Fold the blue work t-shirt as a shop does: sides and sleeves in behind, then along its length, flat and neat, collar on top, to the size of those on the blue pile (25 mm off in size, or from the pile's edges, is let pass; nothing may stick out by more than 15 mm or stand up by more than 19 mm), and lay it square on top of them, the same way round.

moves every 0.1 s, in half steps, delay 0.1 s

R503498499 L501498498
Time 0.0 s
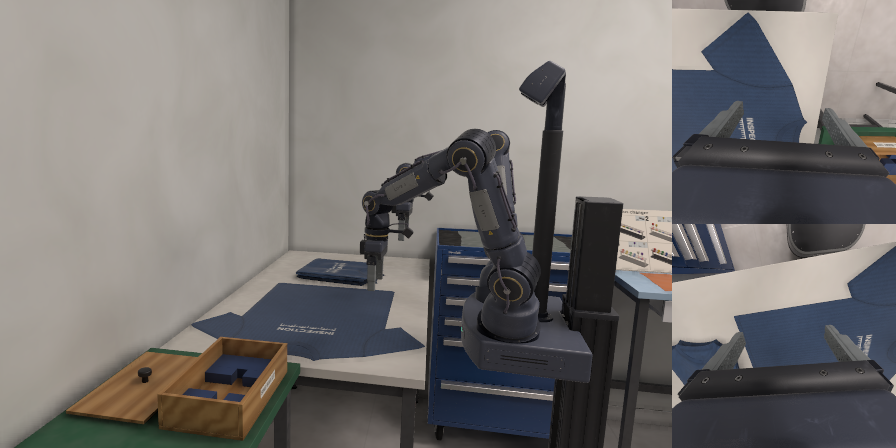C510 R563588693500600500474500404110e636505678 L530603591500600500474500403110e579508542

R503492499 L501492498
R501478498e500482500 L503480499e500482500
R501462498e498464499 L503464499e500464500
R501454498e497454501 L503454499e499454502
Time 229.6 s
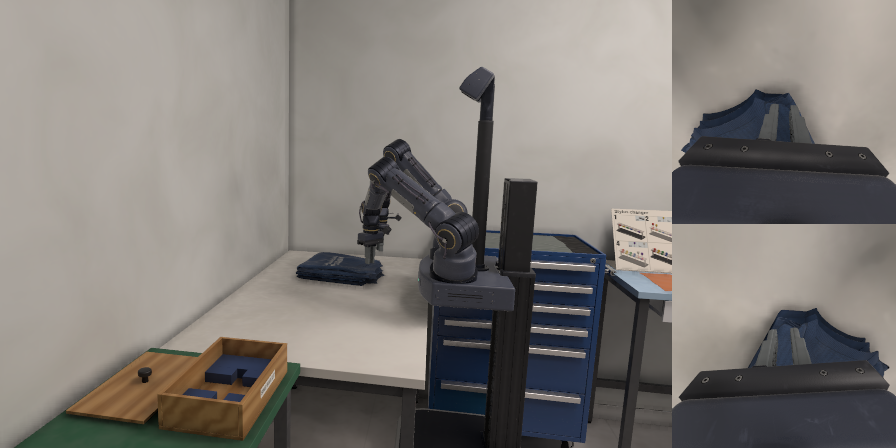C510 R556630823500600499529499404010e565514770 L539630759500600500425500434008e545530693

R521520519502476501492 L508522470500518500493
R515522511500478500500 L505524480500516500500
R510524506500482500500 L504526486500514500500
R506530501 L504532493
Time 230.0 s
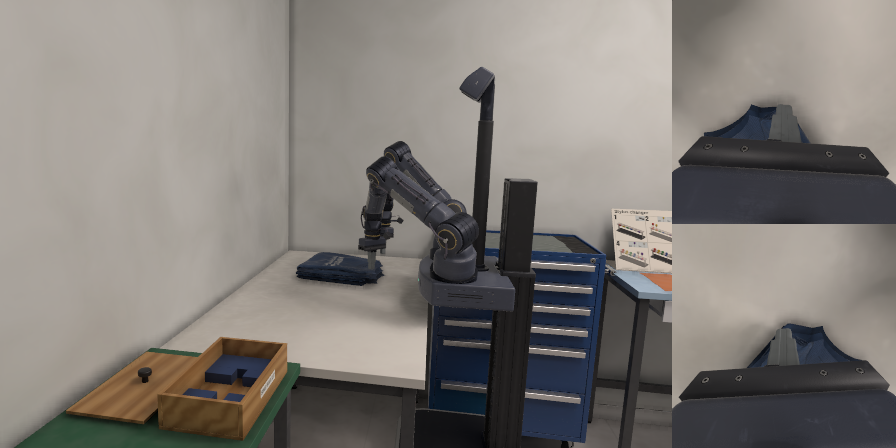C510 R559635827500600500544500410000e566516777 L541635754500600500417500444000e543530690

R503532499500496500500 L502534497
R501534498 L501536498
R499532497 L501536498
R502526497 L501530498
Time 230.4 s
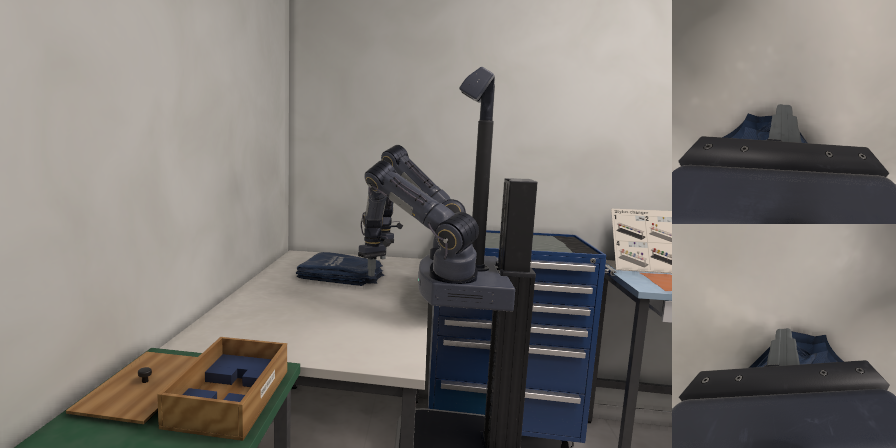C510 R560642828500600500547499412000e564520780 L541642754500600500416500445000e542533692

R502520497 L503522499
L503510499
R501502498
hold
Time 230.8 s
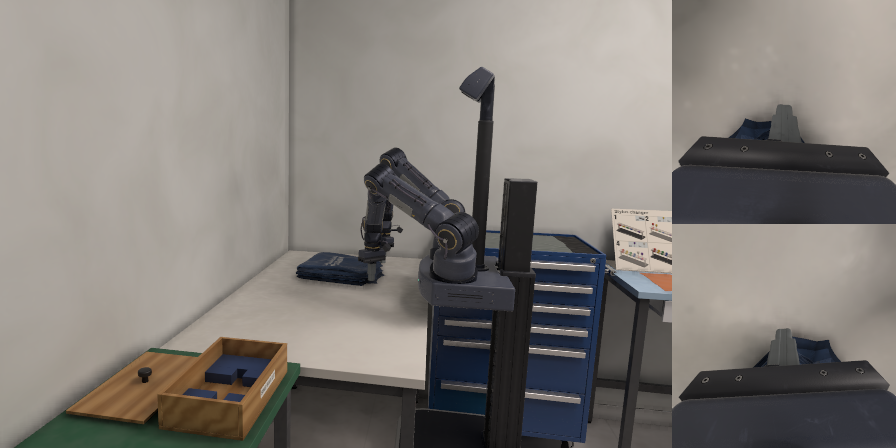C510 R560645828500600500547499412000e563522783 L541646754500600500416500445000e541536694

hold
R499498497 L500498500
R498498496 L499498502
R496498495 L498498503
R496498495 L497498505
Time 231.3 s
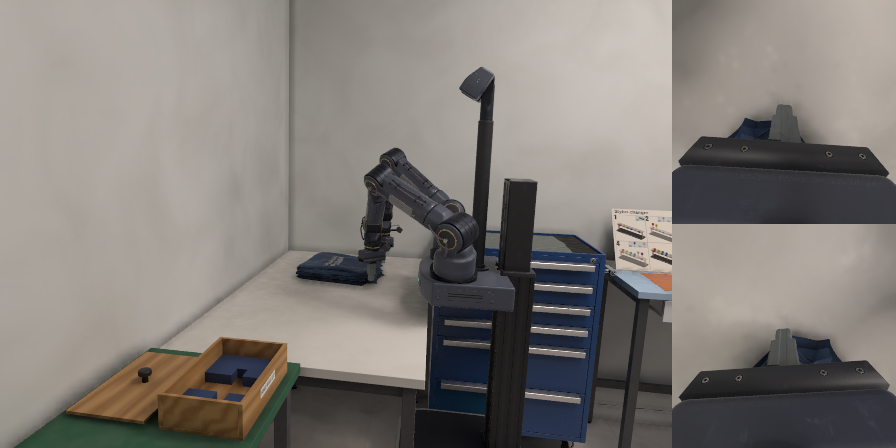C510 R559645828500600500547500412000e563523782 L541646754500600500416500445000e541536695

R494498494 L497498505e495510501
R494498494 L497498505e495510501
R495498493 L495498504e496508502
R495496493 L495498504e498508503
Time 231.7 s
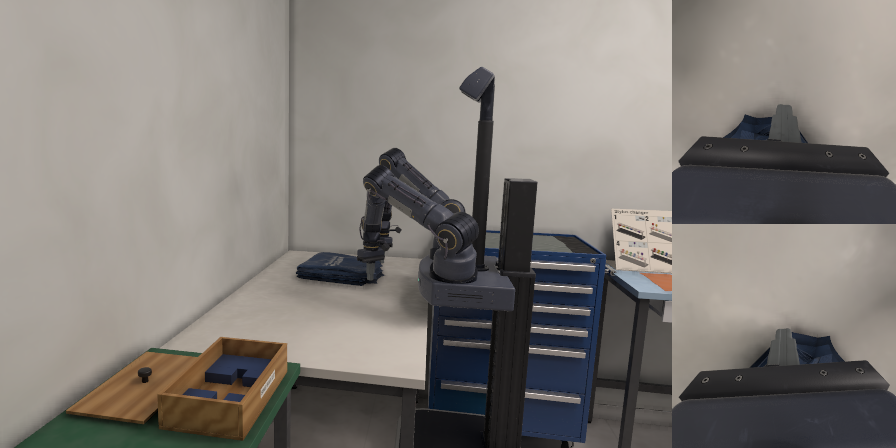C510 R558646827500600500547500412000e562523782 L540646756500600500416500445000e541538695

R494496494 L496498507
R496498495 L496498507
R496498495
L499498502
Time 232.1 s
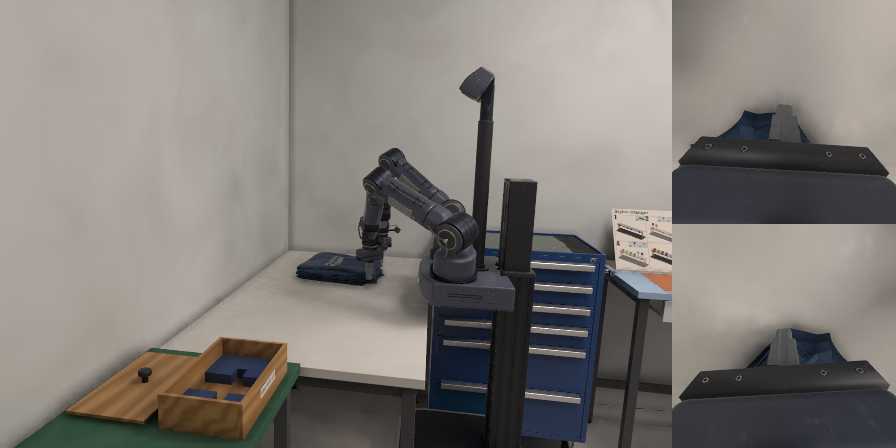C510 R557645826500600500547500412000e562523781 L539646758500600500416500445000e540539695

R498498496
hold
hold
hold
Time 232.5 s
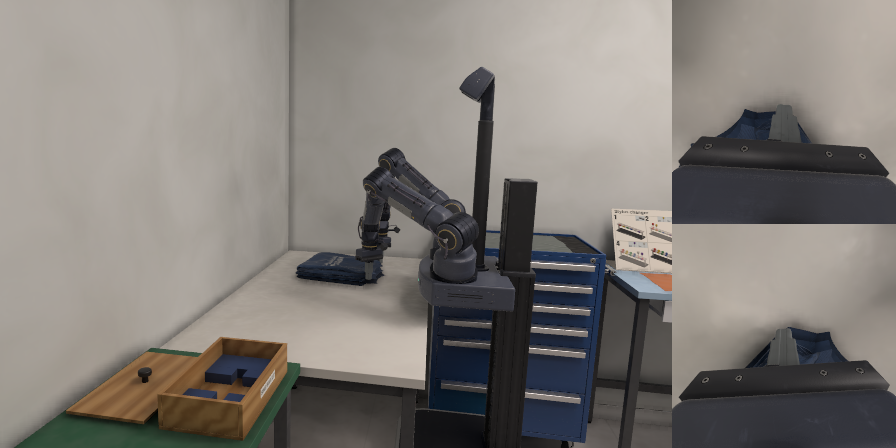C510 R556645826500600500547499412000e561523780 L538646758500600500416500445000e540539696

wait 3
R508494502 L504494493
R511490504502500501510 L507488488500500500510
R512480503502504501507 L507478488500498500507
R505470499500506500509 L506468494500496500509
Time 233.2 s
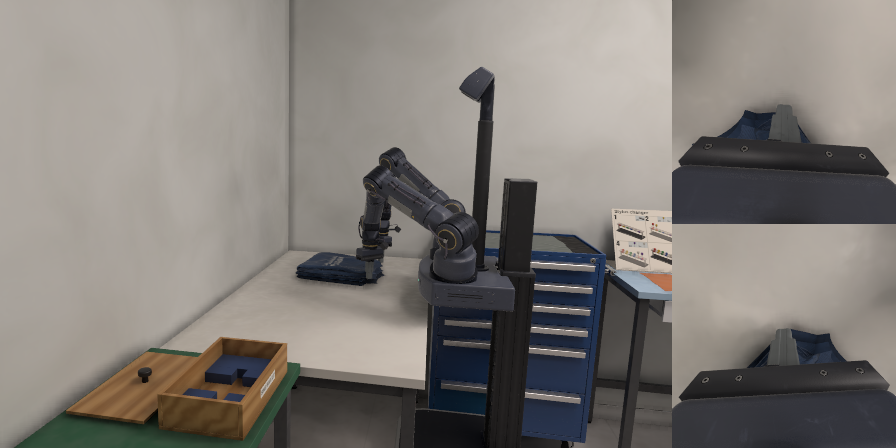C510 R558644827500600500547500412000e562522781 L539645757500600500416500445000e541538695

R502458497500508500500e512478484 L503458499500494500500
R501452498500510500503e514474480 L503452499500492500503
R501454498500514500500 L501452498500490500500
R498460496500516500514 L500460500500488500516
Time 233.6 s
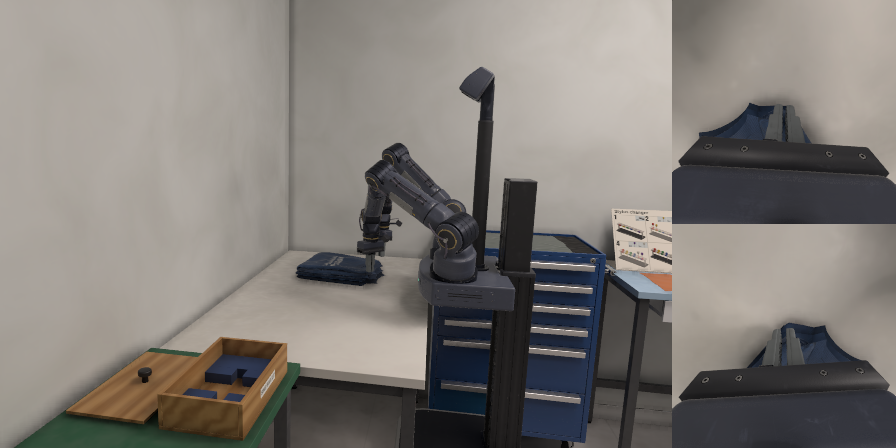C510 R558636827500600500541500409012e565517777 L539636756500600500419500441009e542533693

R490466494500518500500 L493466508500486500500
R481470489500520500507 L486470515500484500508
R471474486500520500500 L479472525500484500500
R462476482500520500506 L476478530500484500505
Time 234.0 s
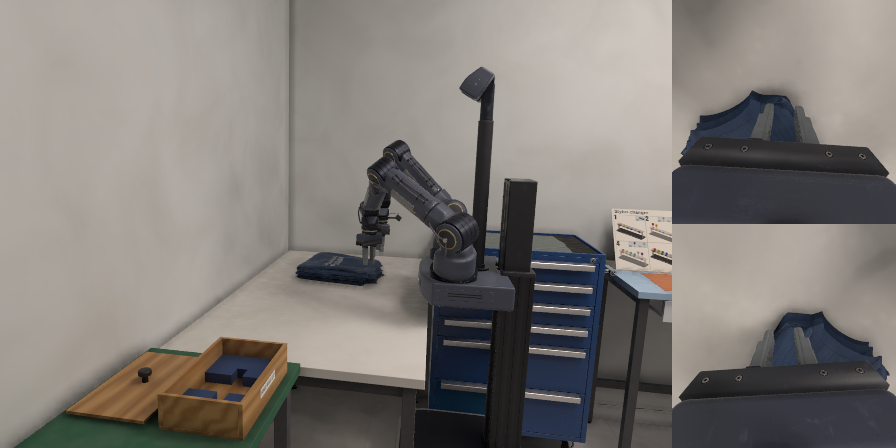C510 R555629825500600500528500404027e565515772 L537629759500600500426500433028e544530692

R458480480500520500500 L474482533500486500500
R458484480500518500500 L474486533500488500503
R465490484500514500500 L477490528501490503500
R475492488500510500500 L483494520502492501500
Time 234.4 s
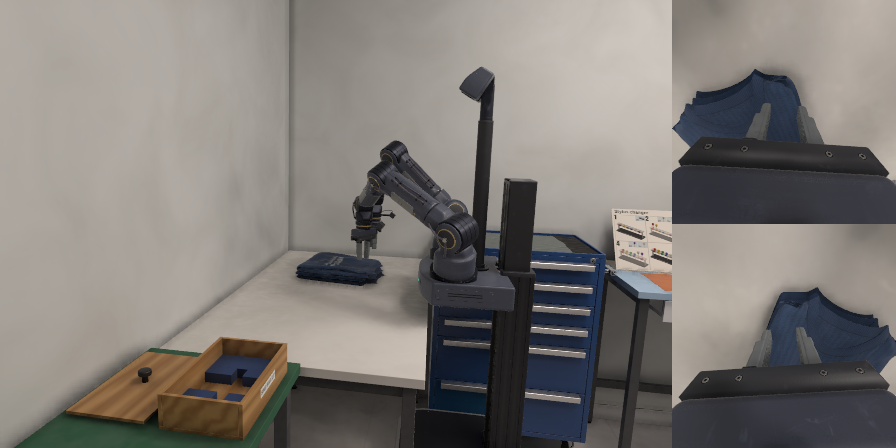C510 R546626822500600500515500401033e562515765 L532626766500600500432500426036e544533696

R487496490 L494496510
R497498494500500500503
R502498497500500500500
R503498499 L501498498
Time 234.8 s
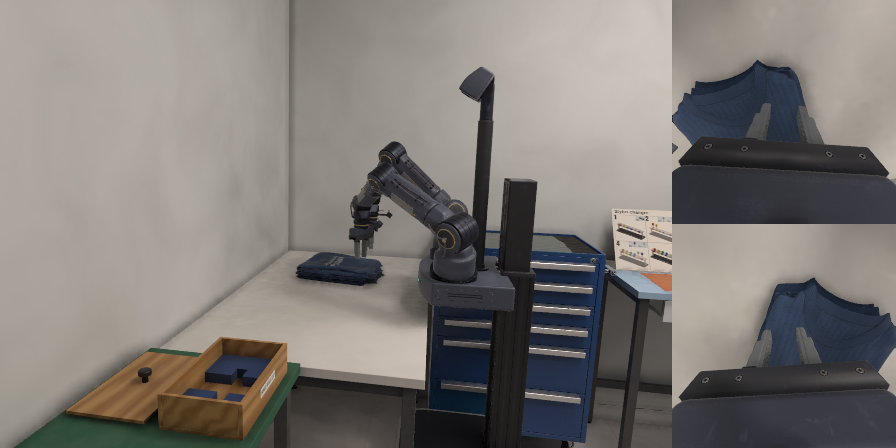C510 R544626821500600500512500401033e560516762 L530626768500600500434500425036e545535698

hold
hold
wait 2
R494496499500502500500 L500496496500504500500
R486494501500504500506 L497492494502508501500
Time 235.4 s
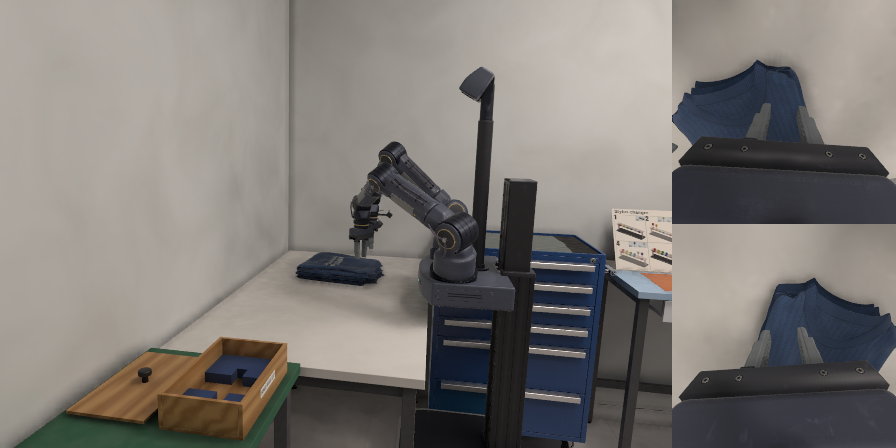C510 R544626821500600500512500401036e560516762 L530626768500600500434500425036e545535698

R476494502500506500500 L493490492504512500500
R468492503500508500505 L493488489504514500503
R463492504500512500500e485516498 L492486486505518499500
R458490505502514501507e484518500 L490484485505522499500
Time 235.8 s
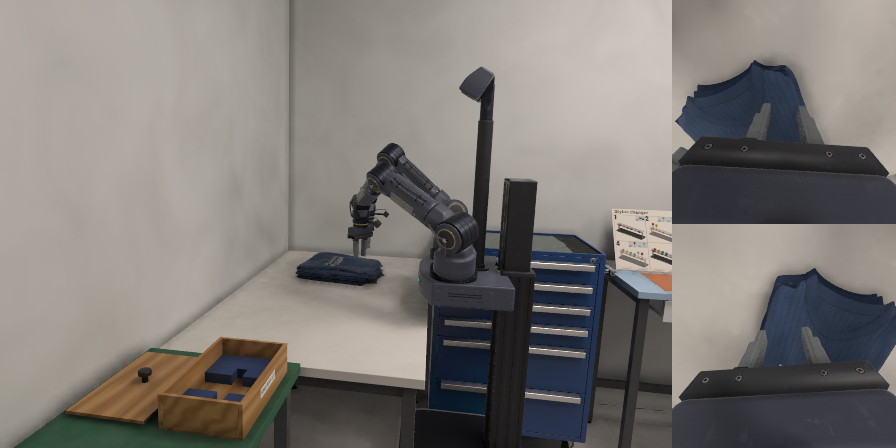C510 R539625821500600499508499400047e558519762 L529624767500600502429502430036e543534695

R453490505502514501500e480522498 L488482484507526500500
R451490504500516500506e479526497 L487480483509528501503
R454492503500516500500 L485478482509530501500
R457494503500516500503 L487480483510530499500
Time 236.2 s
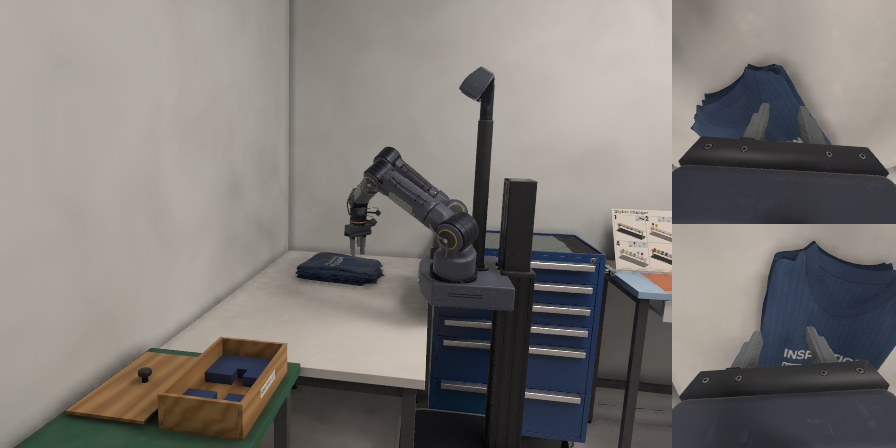C510 R529623823500600500497500400060e554523761 L526621764501600507417505444040e540532689

R460494502502512501500 L487480483509528501500
R462494501502510501503 L488480481511526502503
R465494501499508502500 L488480484512526503500e480498458
R467496502499508502503 L487480483514528504500e479500456
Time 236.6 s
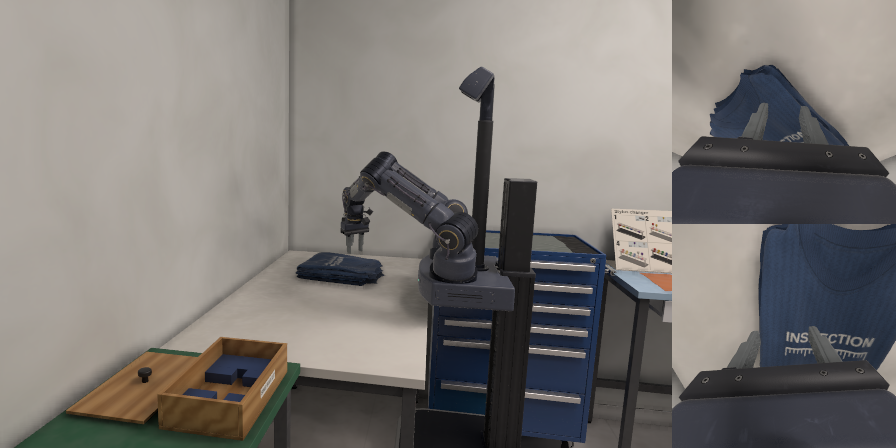C510 R520622824500600500488500401066e551527760 L523617761503599514408508462043e537530682

R467496502500508500500 L487480483513528505500e483500458
R468496500502508501503 L487478483511528504503
R470496499502508501500 L489478482512528503500
R470496499500508500503 L489478482512526503500
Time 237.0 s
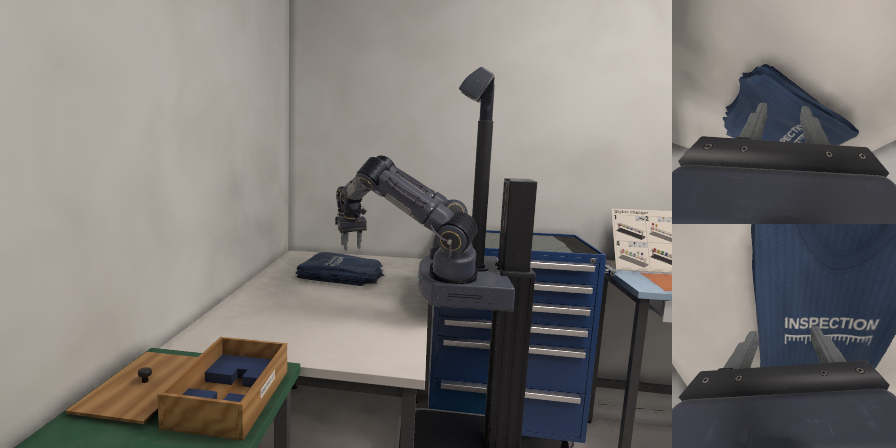C510 R513622824500600500482500402072e548531761 L520613758504598522402508482046e534530673

R473496498500510500500 L489480482512526503500
R476496498500508500500 L488480484512526503503
R480496498500508500500 L490480485512526503500
R484496495500506500504 L492482486510524503500
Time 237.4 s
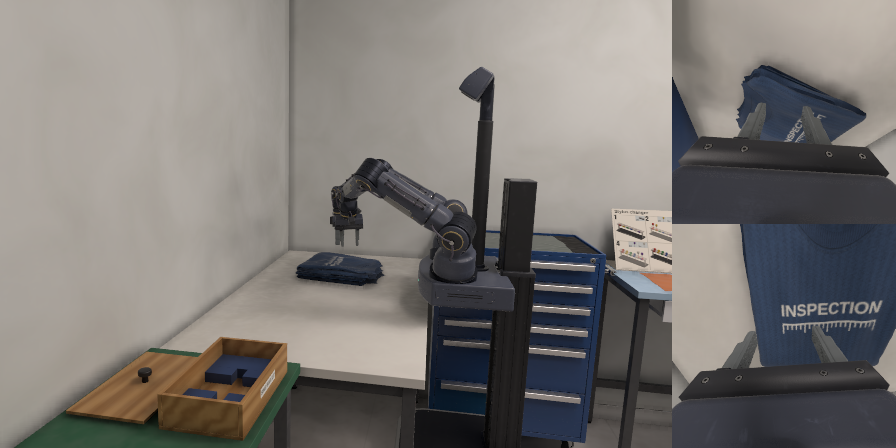C510 R507621824500600500476500403075e546535762 L517609755507595529400507502049e531530665

R488498497501506503500 L494486487510520503500
R490498497501506503500 L495486488508516502500
R495498497 L496488491506512501500
R497498498500502500500 L497492494504510500500
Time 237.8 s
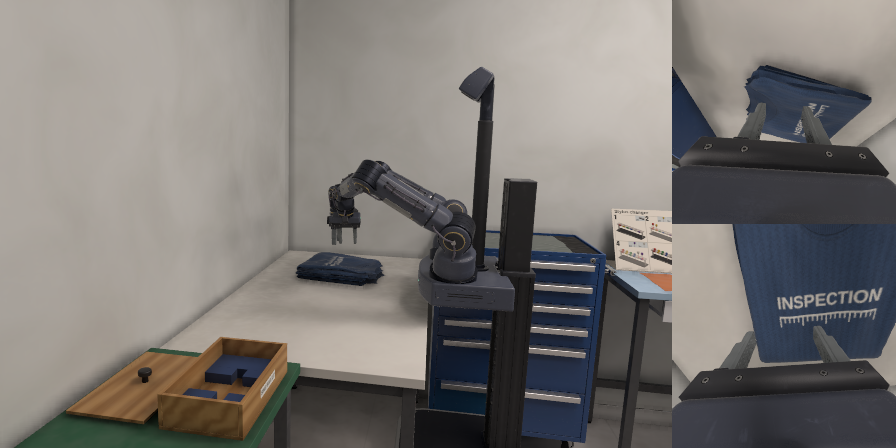C510 R504621824500600500472500404079e546536762 L516606753510593535402504517049e529531659

R499498497500502500500 L500496496
R501498498
hold
hold
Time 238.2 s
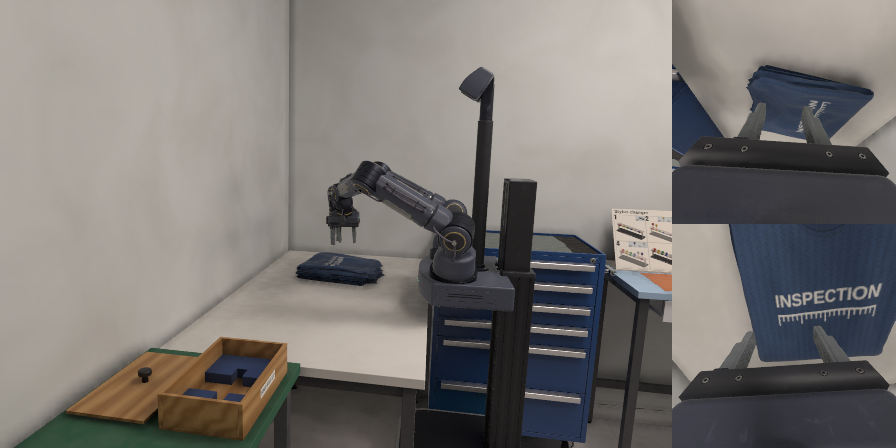C510 R503621824500600500470500404079e545537762 L515605752511593536402504521049e529532657

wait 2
L499498502502496501500
R503498499500500500497 L498498508502492501500
R503498499500498500500 L496500511502490501500
R503498502 L495500516500488500500
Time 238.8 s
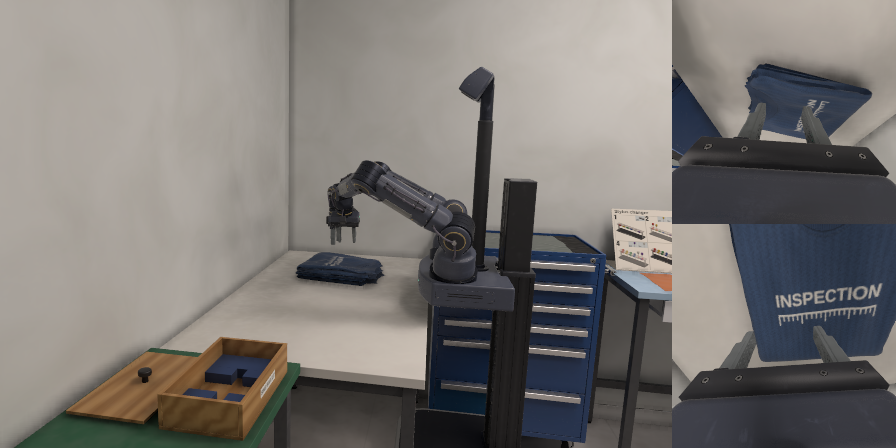C510 R503621824500600500471500404079e545537762 L515605753510592537402503519049e529532658

L494502518502484501500
R503498502500498500500 L492502521502482501497
R504498500500498500494 L490504522501480503500
R504498500500498500490 L490506524502476504500
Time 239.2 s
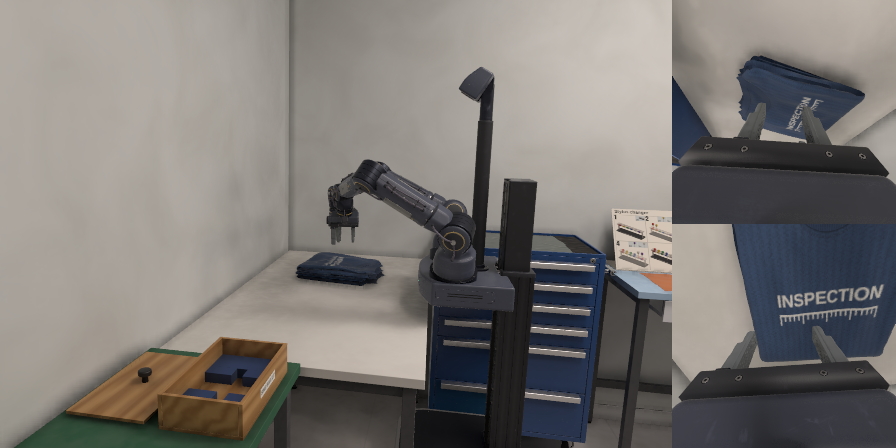C510 R504621825500600500472500404076e545537763 L513605757506592538400503508049e530531661

R506500501500498500500 L489510526503472502500
R505500503500496500496 L488512528503470502500
R505500503 L486514529503470502500
R506500501500498500496 L486516529502470504497
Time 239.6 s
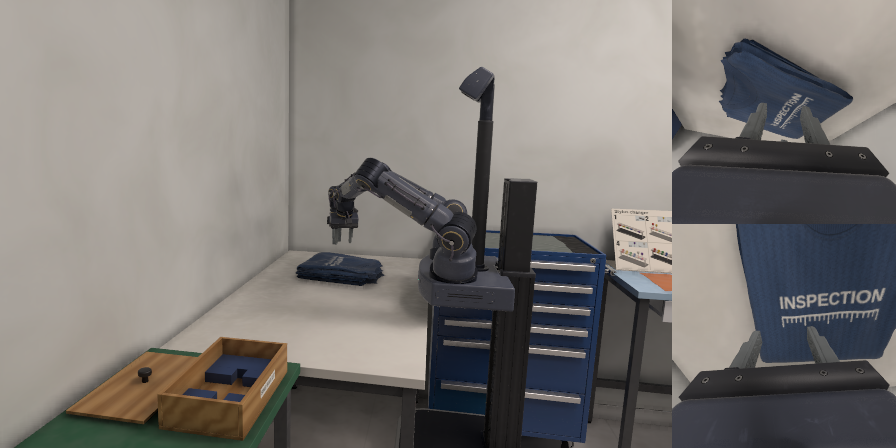C510 R505622825500600500474500404062e546537763 L510608763497592540401502489046e532530667

R509502501502498501500 L487520527502470504500
R509504501502496501495 L488522525503470502500e508506537
R508504502500496500500 L486524524503470502500e508508537
R508502502500496500496 L486526524503470502496e513508542
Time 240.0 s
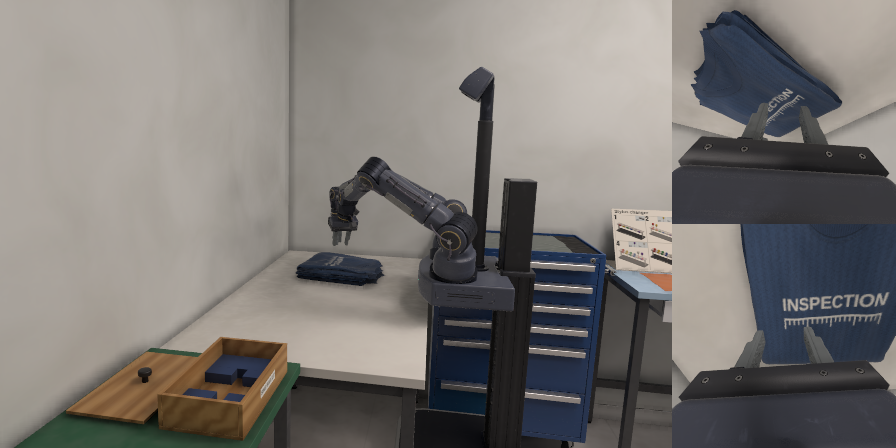C510 R506623826500600500476500403053e546537763 L507612769487591540405500468043e534530675

R509504501 L487528522502468504500e518508545
R509504501500498500496 L488528521502468504500e520508546
R509506501500498500500 L488528521503468502500
R511508502500496500496 L488528521503468502500
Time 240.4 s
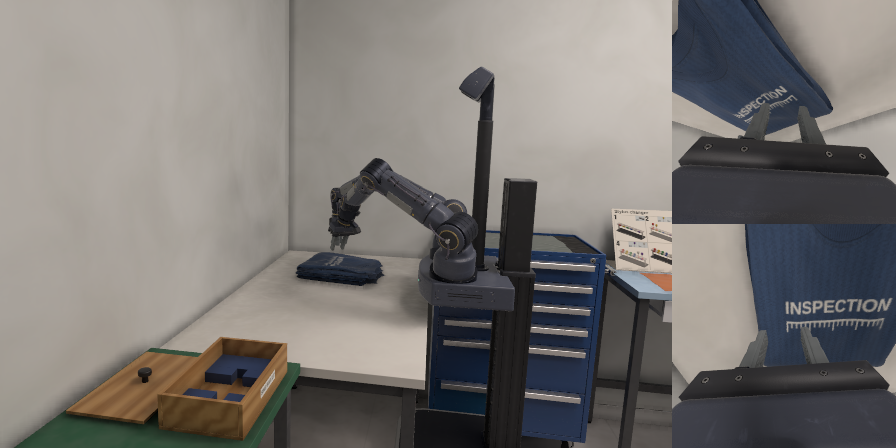C510 R507624827500600500478500402045e546537764 L504618774477590537415500448039e538531684

R512508500500496500500 L486532520503468502500
R511508502500496500497 L487532518502470504497
R512516500 L487534518502480504500
R512526500 L490538517502490501500
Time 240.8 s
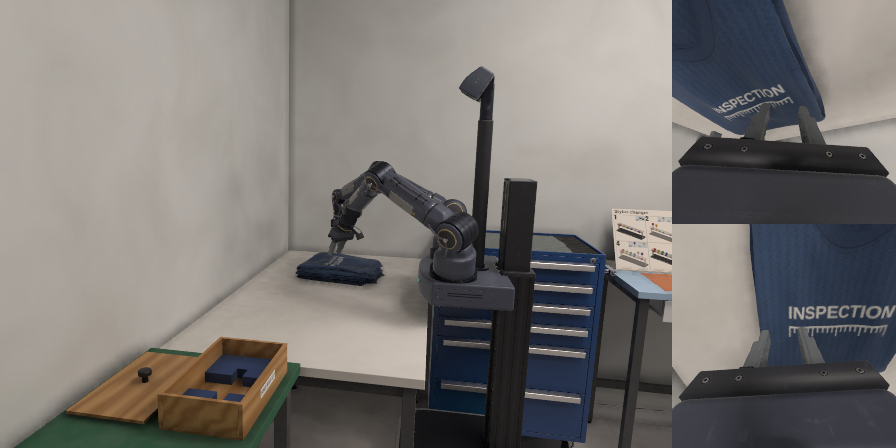C510 R509626827500600500480500402038e546537765 L501625779468589533428500430039e542534694

R510536499 L492542514502496501500
R508542498 L494540510
R508542498 L499536506
R505534499500500500497 L499530502500500500500
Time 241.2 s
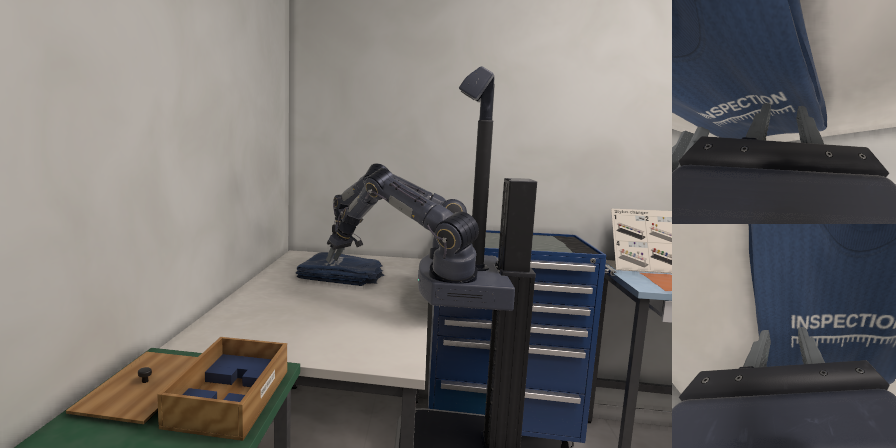C510 R511633828500600500481500402038e545540766 L499633782466588532432500427036e543541700

R502528497500500500497 L501526498
R500524496502500501497 L502522497
R501518498e498510508 L502518497
R503514499 L502512497
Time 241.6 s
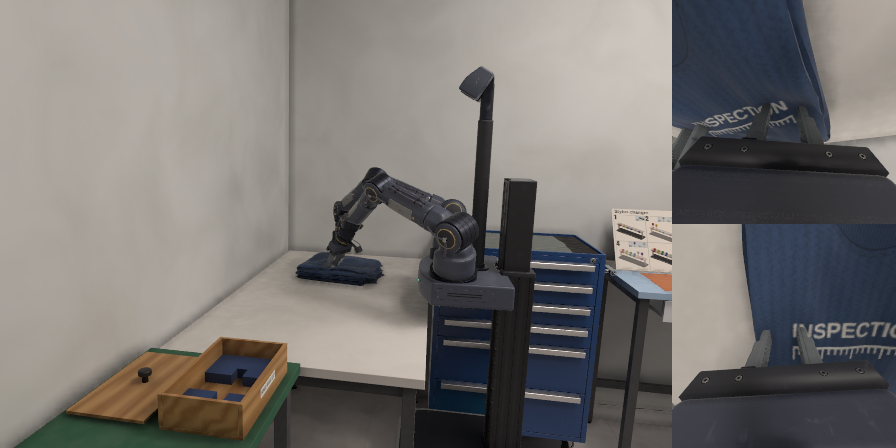C510 R511640828500600500481500402035e543543766 L499639783466588532432500427036e542545702

R503508499500500500500 L501506498
hold
hold
hold
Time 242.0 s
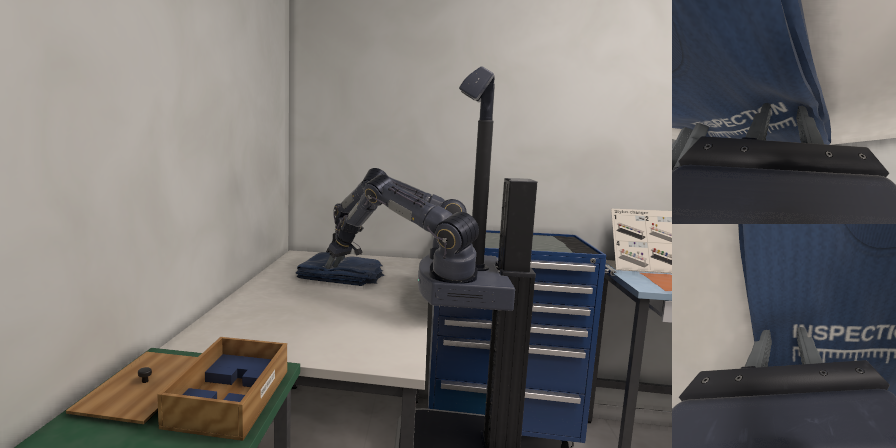C510 R511642828500600500481500402035e543544767 L499641783466588532432500427036e542546702

R501492498 L501494498
R501482498 L501486498
R501474498 L501478498
R501470498 L501472498
R499468497 L499470497
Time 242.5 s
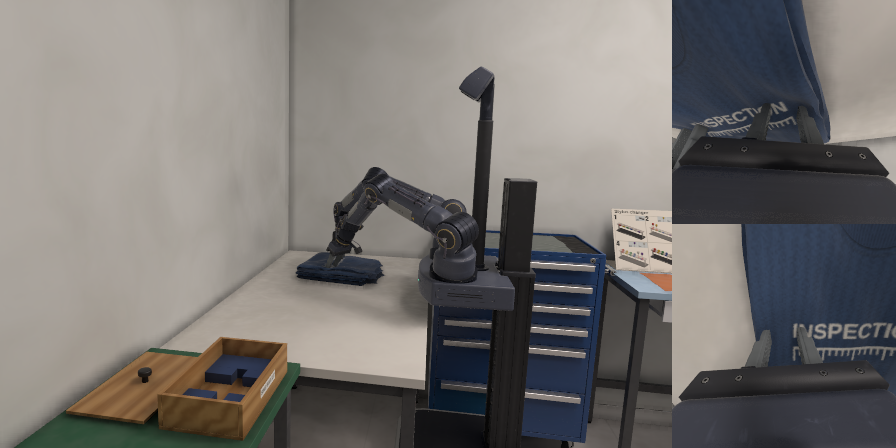C510 R511640828500600500481500402035e544543767 L498639783466588532432500427036e542545702

R495468497 L498470499
R487472502501500503500 L490474501
R478476506 L479476504
R464482509501500505500 L469484505
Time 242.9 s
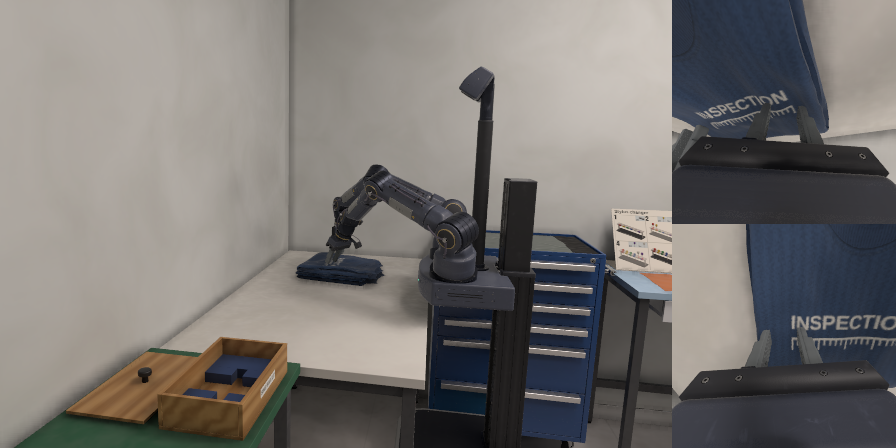C510 R510634828499600500481500402035e545540766 L497633783466588532432500427036e542543700

R455486511501500505500 L460486509
R452492511503500506500 L458492508
R451496513503500506500 L457496510
R451502513503500506500 L456502512
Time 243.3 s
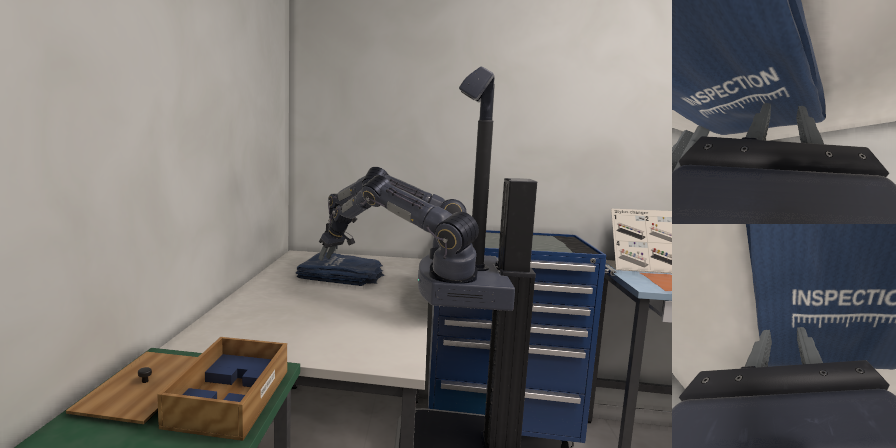C510 R501631831496600501481501402035e544543769 L490631785466588532432500427036e540548700

R453506514500500507500 L455508511
R462512510500500507500 L464514507
R473516507501500505500 L476516505
R485522503502500504500 L490520501
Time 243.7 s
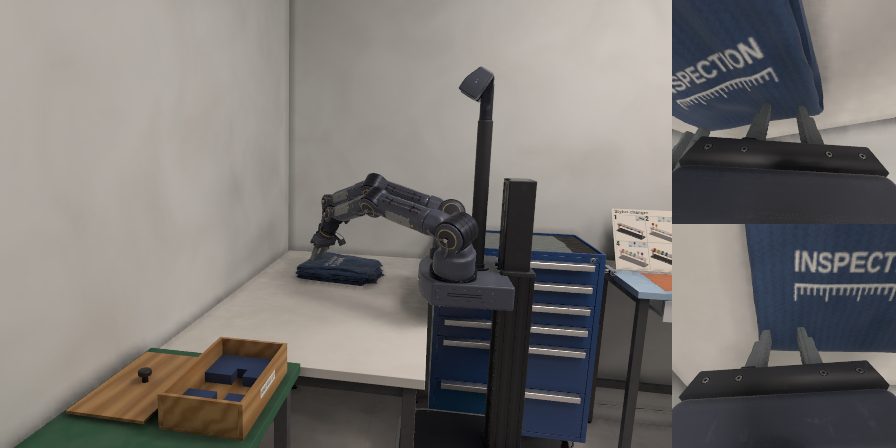C510 R491633834492600502481500402035e543550773 L481633787466589532432500427036e539558703

R494526499 L497524498
R499528497 L499524497
R501526498 L499524497
R503522499 L501520498
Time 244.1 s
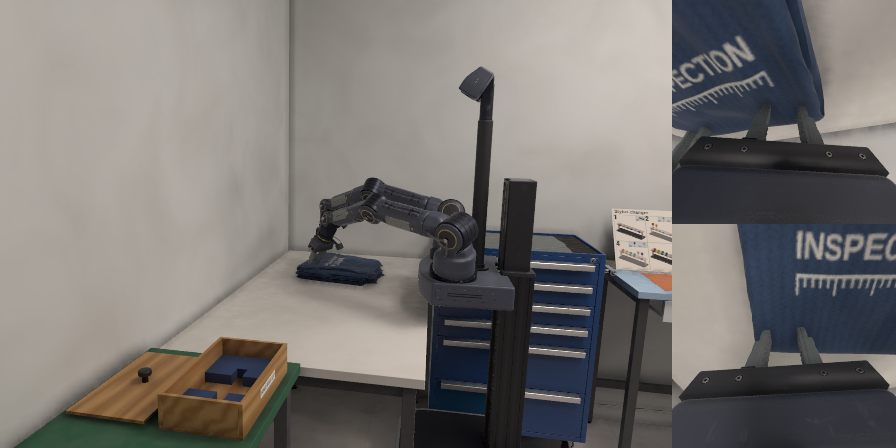C510 R489638834490599503481501402035e542555774 L479638788466588532432500427036e539564705

R502518497 L502516497
L502510497
L502504497
R501500498
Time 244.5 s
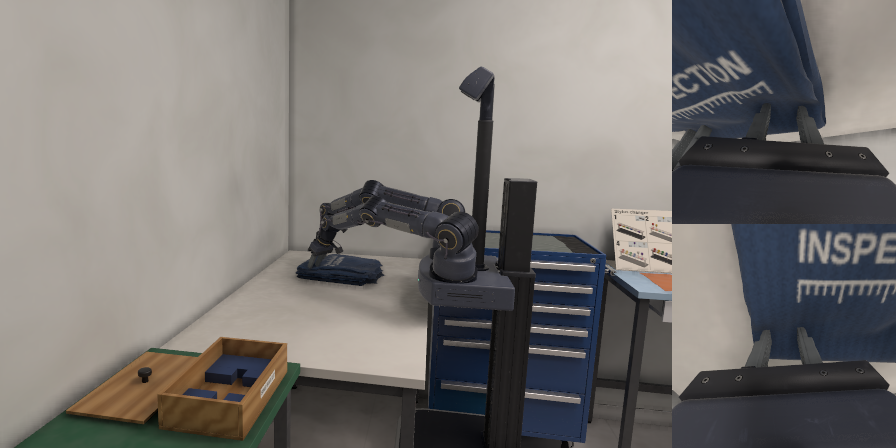C510 R489642834490599503481501402035e541557775 L479641788466588532432500427036e539566705

hold
hold
hold
R502488497 L502492497
R504476498500500500504 L503480495500500500503
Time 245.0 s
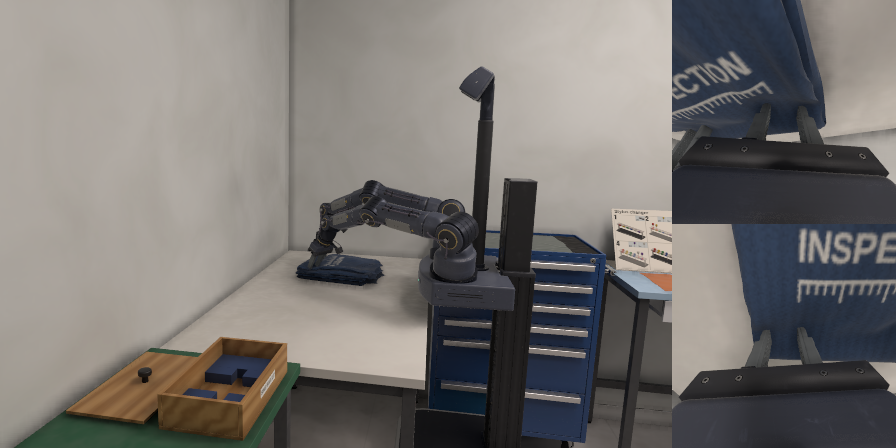C510 R489642834490599503481501402035e542557775 L479641788466588532432500427036e539567705

R504460498 L506464494
R506450497500500500512 L508454493500500500512
R510442494 L511444493497496498500
R515442495499500497522 L516444488494492494510
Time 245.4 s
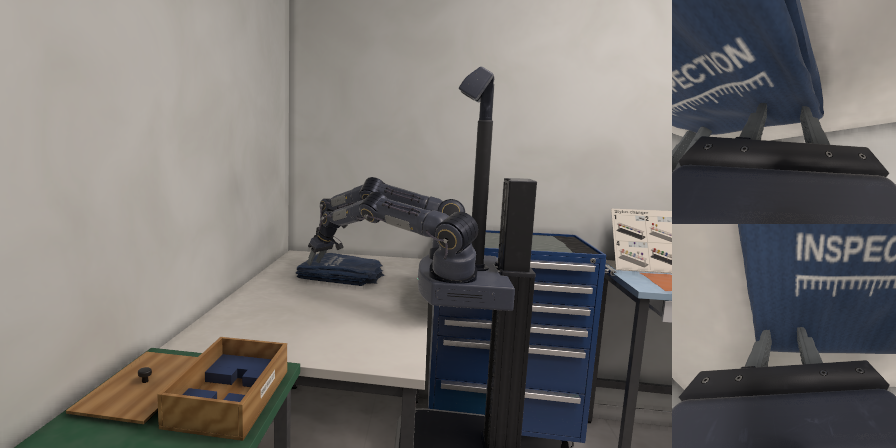C510 R489636834490599503481501402035e542553774 L479635788466588532432500427048e539561704

R522444494499500495500e511468497 L521446487493490492500
R530448492499500495510e512464495 L525448485493490489510
R538448487499500495500e511460488 L533448482493488489500
R545448487499500495510e513458482 L539448481493488489510
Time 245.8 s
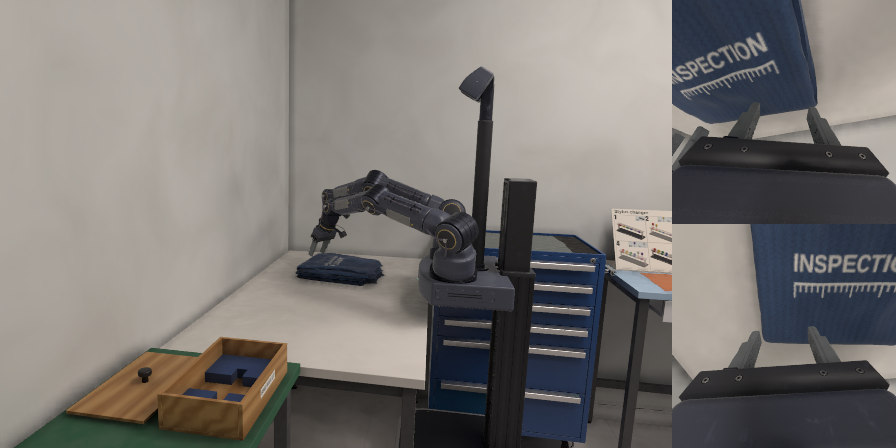C510 R493625833493600502481501402067e544545772 L483625785469591526436500423068e540554704

R555452485500500493500e514454480 L545450478491488488500
R561458487500500493508 L551454476491488488508e507466492
R562462485499500495500 L553458477492490491500
R559468486499500495505 L548464477493490492504
